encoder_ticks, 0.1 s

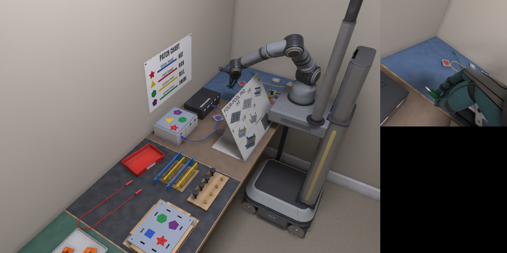R joints -74 36 -55 111 -6 50 125, 451 94 142, 24 10 -97, -1 -99 -10, 5, tips 10 30 104, 19 48 105, 4 47 105. Torso joints 578. Base. Camera -152 1495 1093, 41 -65 -64, -85 -53 -1
1202,2460,1427,3309,1980,2615,3467,5,10,30,104,19,48,105,4,47,105,578,0,0,2048

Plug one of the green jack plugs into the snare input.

1246,2504,1532,3204,2055,2686,3422,0,14,52,95,17,36,100,4,36,100,578,0,0,2048
